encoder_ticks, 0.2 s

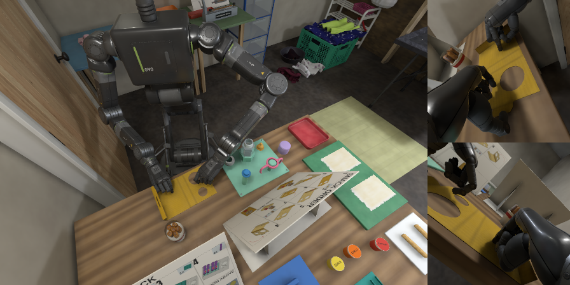R joints 11 17 -43 93 -12 -19 29, 473 5 10, 52 27 -81, 66 47 59, 0, tips 21 44 80, 17 47 124, 6 43 75, -10 40 67, -22 38 60. L joints 47 54 -78 100 69 -29 -13, 425 165 11, 6 -8 -99, -57 82 -10, 35, tips 15 -12 110, 16 -79 109, 6 -44 74, -10 -40 66, -21 -39 60. Torso joints 360. Base. Camera 811 208 830, -58 0 -81, 6 100 -4
2168,2246,1559,3107,1915,1835,2378,0,21,44,80,17,47,124,6,43,75,-10,40,67,-22,38,60,2579,2658,1162,3188,2834,1714,1902,35,15,-12,110,16,-79,109,6,-44,74,-10,-40,66,-21,-39,60,360,0,0,2048

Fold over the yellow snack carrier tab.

2168,2242,1557,3091,1913,1838,2378,0,21,44,80,18,43,122,6,44,75,-10,40,67,-22,38,60,2577,2646,1167,3183,2836,1729,1903,20,17,-16,109,15,-79,109,6,-44,75,-10,-40,66,-21,-40,59,359,0,0,2048
